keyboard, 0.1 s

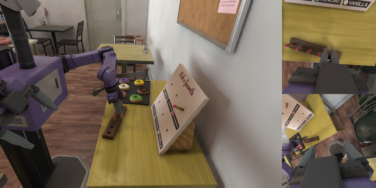R -238 286 320, 38 88 30, -24 40 -88, 94. L -87 519 718, 27 96 0, -5 1 -100, 12. Camera 658, 3 50 87, 100 -5 0

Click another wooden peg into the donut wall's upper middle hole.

L> d17 r10 w2 l4 x12
